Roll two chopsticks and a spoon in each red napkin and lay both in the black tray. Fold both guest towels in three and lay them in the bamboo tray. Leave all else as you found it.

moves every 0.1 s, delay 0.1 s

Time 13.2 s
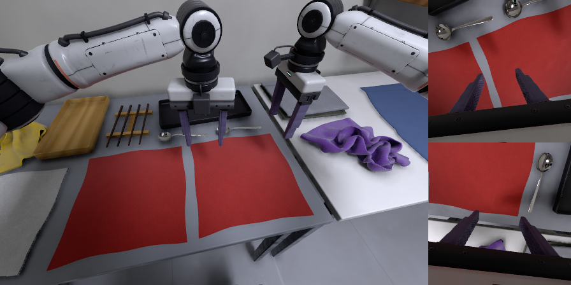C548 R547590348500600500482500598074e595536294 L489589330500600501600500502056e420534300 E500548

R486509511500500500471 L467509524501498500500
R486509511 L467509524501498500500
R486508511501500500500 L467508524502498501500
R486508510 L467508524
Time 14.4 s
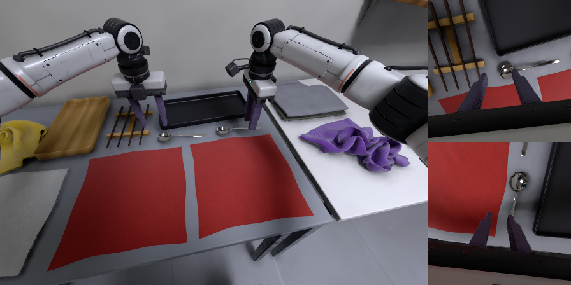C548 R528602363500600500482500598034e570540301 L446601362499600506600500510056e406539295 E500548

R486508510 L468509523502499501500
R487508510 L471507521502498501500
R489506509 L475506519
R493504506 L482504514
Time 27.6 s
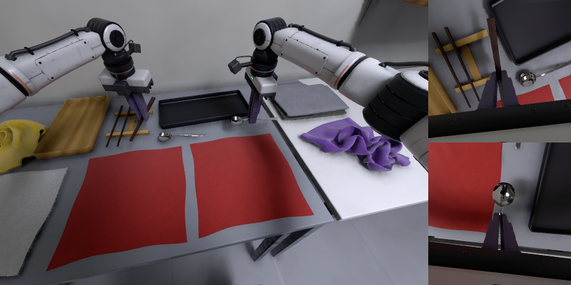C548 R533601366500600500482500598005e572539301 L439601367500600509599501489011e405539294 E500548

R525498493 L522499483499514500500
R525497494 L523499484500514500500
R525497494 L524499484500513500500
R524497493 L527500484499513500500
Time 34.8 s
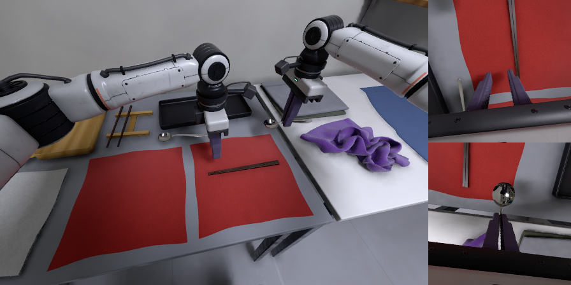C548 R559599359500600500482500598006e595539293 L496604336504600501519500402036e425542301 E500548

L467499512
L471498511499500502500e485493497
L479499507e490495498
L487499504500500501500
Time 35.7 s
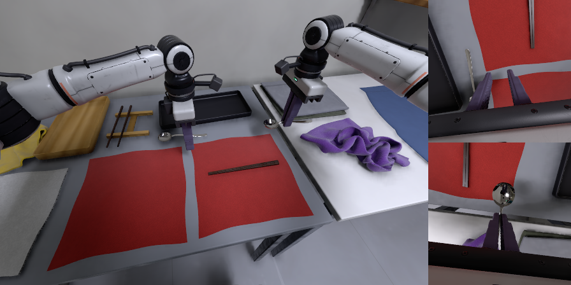C548 R559599359500600500482500598006e595539293 L480604342500600500518500402036e418540299 E500548

R492501494
R485503489
R478504484
R472505479
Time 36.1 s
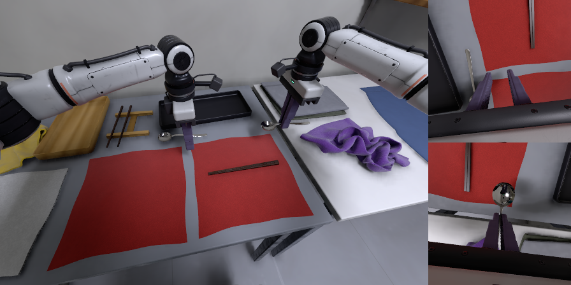C548 R554600355500600500482500598006e596540293 L480604342500600500518500402036e418540299 E500548

R469506476
R467507475
R466506476e495502502
R466506476
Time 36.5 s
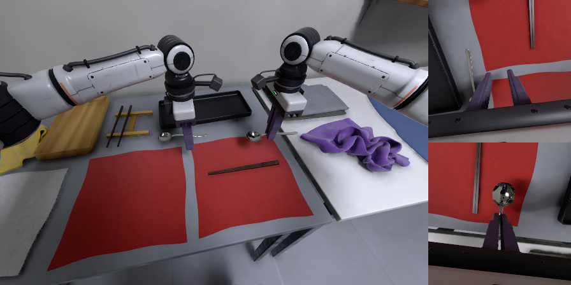C548 R542602346500600501482499598006e595542293 L480604342500600500518500402036e418540299 E500548

R467506476
R471507478
R475508482
R481510486
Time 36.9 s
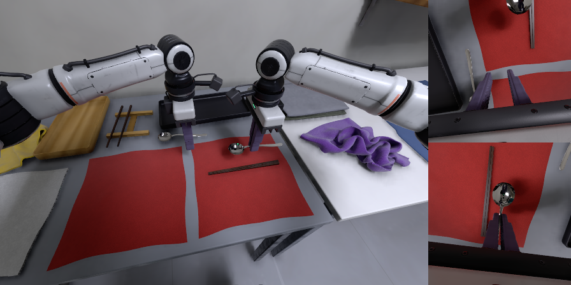C548 R528605336500600501482500598006e591544295 L480604342500600500518500402036e418540299 E500548

R487511490
R491511494
R493511496
R494511496
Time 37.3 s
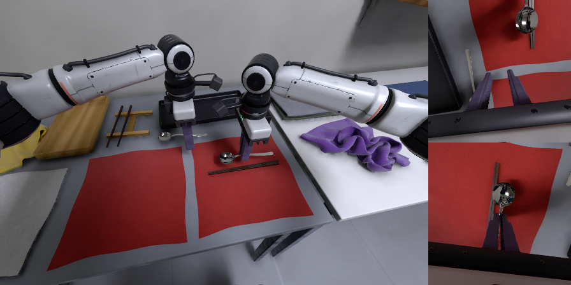C548 R521610331500600500482500598006e587547296 L480604342500600500518500402036e418540299 E500548

R495509497
R496507498
R498504499
R499502499
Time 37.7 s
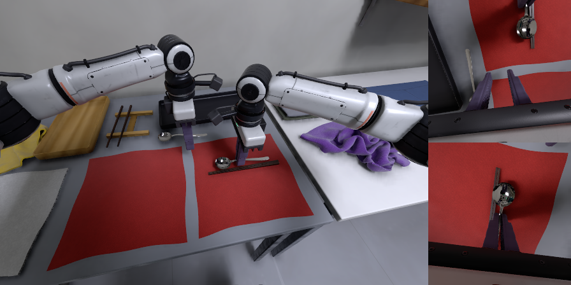C548 R519614330500600500482500598006e586549296 L480604342500600500518500402036e418540299 E500548

hold
R500500500
hold
R500500500500500500513
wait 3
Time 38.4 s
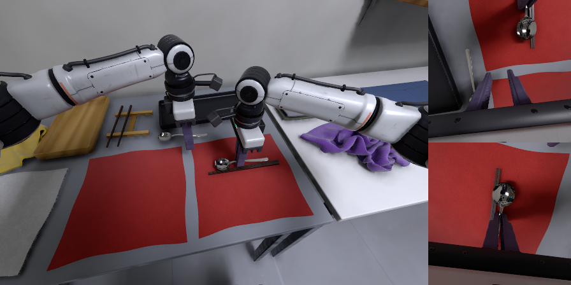C548 R519614330500600500482500598006e586549296 L480604342500600500518500402036e418540299 E500548

hold
hold
hold
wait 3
R500497500
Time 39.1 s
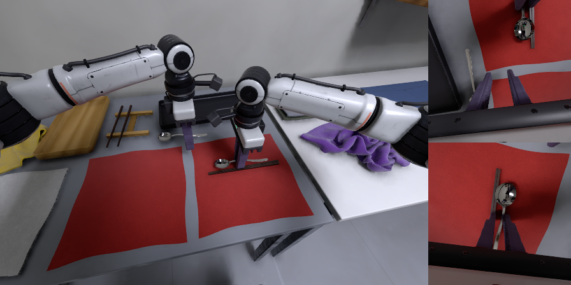C548 R519614330500600500482500598019e586549296 L480604342500600500518500402036e418540299 E500548

R500494500
R501489501
R502486502
R505485506
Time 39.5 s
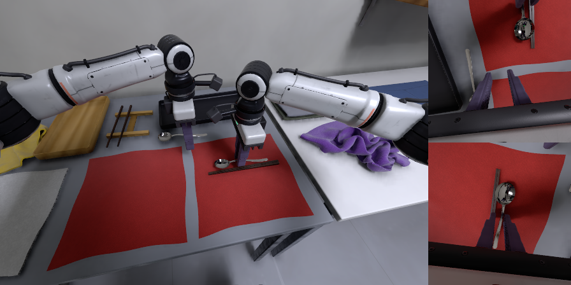C548 R519610330500600500482500598019e586547297 L480604342500600500518500402036e418540299 E500548

R509488512500500500517
R515495520
R519501526
R522504529
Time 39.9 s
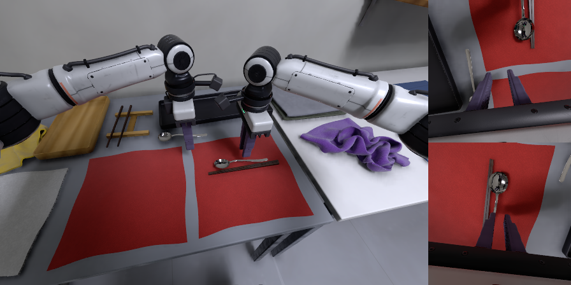C548 R524607337500600500482500598031e587545296 L480604342500600500518500402036e418540299 E500548

R523505531e501496500 L502501501
R523505530 L507503503
R521505528 L513506505
R516504522 L519508507
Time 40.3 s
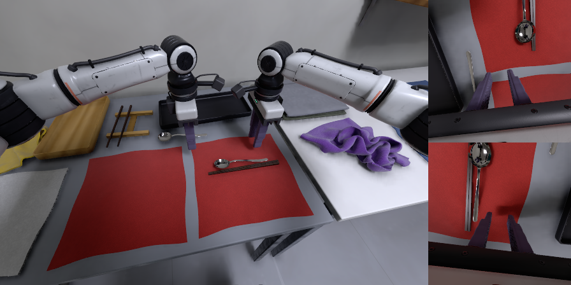C548 R534609350500600500482500598036e587544297 L482604343500600500518500402036e419541299 E500548

R511503515 L522510508
R506501508 L522510508
R502500503 L520509508
R500500501 L515506506
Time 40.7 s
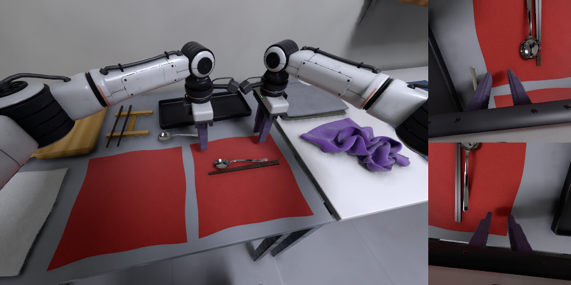C548 R538610356500600500482500598036e586544297 L492609347500600500518500402036e432543301 E500548

L509504504
L504502502
hold
hold
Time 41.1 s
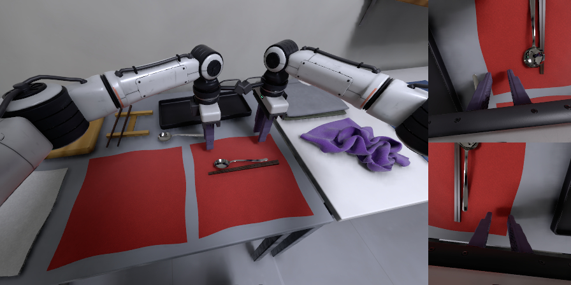C548 R538610356500600500482500598036e586544297 L495610348500600500518500402036e435543302 E500548

R500501500 L500501500
R500502500 L500502500
R500505500 L500504500
R500507500 L500507500
R500508500 L500509501
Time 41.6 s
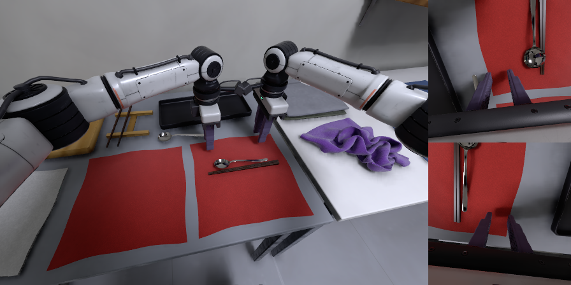C548 R538612356500600500482500598036e586545297 L495611348500600500518500402036e435544302 E500548

R500509501 L500509501
R500509501 L500509500
R499508500 L500508500
R500506500 L500505500
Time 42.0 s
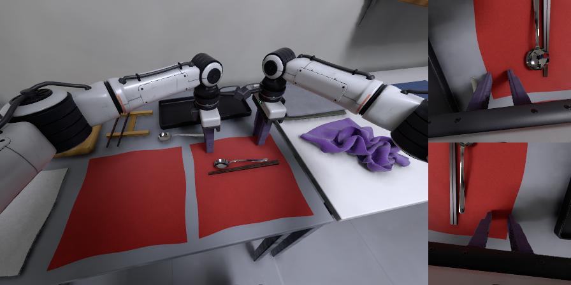C548 R538615356500600500482500598036e585547297 L495616348500600500518500402036e435546301 E500548

R500503500 L500503500
hold
hold
R501502500500500500496 L500503500500500500496
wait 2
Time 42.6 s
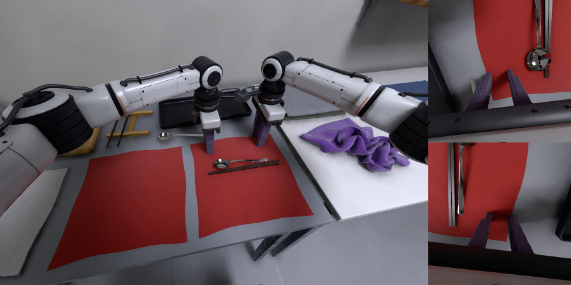C548 R538616356500600500482499598036e585547297 L495616348500600501518501402036e435546301 E500548

hold
hold
hold
R500502501499500500496 L500503500499500500496
